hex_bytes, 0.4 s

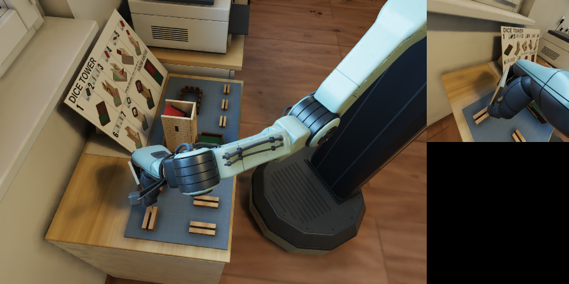R -157 637 286, -28 95 -16, -47 1 88, 38, tips 19 17 148, 19 95 150, 8 54 76, -13 52 68. Base. Camera 1527, 2 83 55, 100 -3 0

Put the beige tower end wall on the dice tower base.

78C9167D39D0805292CDC800800800800800800800800800800800800800800800
